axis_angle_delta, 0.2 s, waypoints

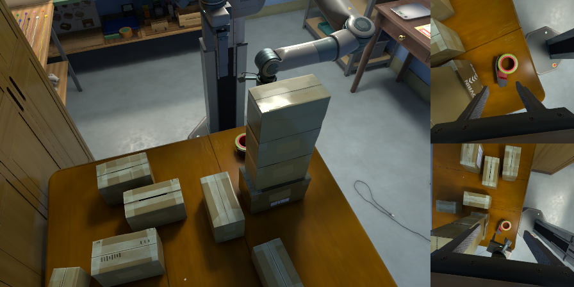R 543 -189 538, 0 1 -100, -100 -5 -1, 122. L 527 -15 218, 0 0 -100, -98 21 0, 77. Base. Camera 1307 -359 1085, -63 12 -77, 24 97 -4

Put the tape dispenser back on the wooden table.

right position: -4.2 -3.3 1.1; rotation: -0.72 0.68 0.13 0.2
left position: -4.4 2.4 1.1; rotation: 0.28 0.94 -0.18 0.2
base: 0.0 0.0 0.0
